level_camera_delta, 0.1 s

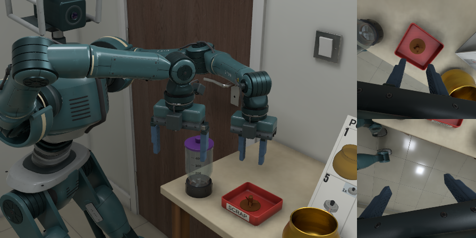R -3 539 964, 0 100 0, 94 0 -34, 106. L 188 623 1077, 0 100 -1, 89 -1 -45, 42. Base. Camera 781, 0 43 90, 100 1 0

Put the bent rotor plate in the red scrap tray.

done
